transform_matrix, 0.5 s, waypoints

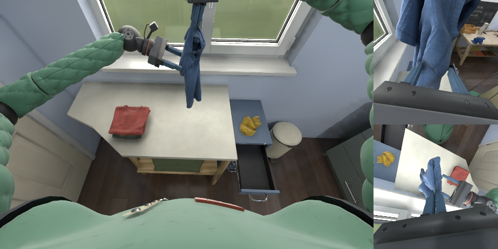R 704 -28 1356, -8 16 -98, -54 82 18, 3. L 708 26 1216, -12 -92 -38, -97 18 -14, 62. Base. Head 0 57. Camera 136 1 1638, 53 0 -85, 0 -100 0
right matrix: -0.840 -0.537 -0.080 0.704 -0.543 0.825 0.158 -0.028 -0.019 0.176 -0.984 1.356; gripper: 0.003
left matrix: -0.199 -0.973 -0.116 0.708 -0.352 0.182 -0.918 0.026 0.914 -0.142 -0.379 1.216; gripper: 0.062
base: 0.000 0.000 0.000
head: -0.002 1.001

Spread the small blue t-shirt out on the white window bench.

right matrix: -0.839 -0.538 -0.080 0.703 -0.544 0.824 0.158 -0.028 -0.020 0.176 -0.984 1.356; gripper: 0.000
left matrix: -0.424 -0.899 -0.110 0.712 -0.300 0.254 -0.919 0.025 0.855 -0.356 -0.378 1.216; gripper: 0.066
head: 0.000 1.000
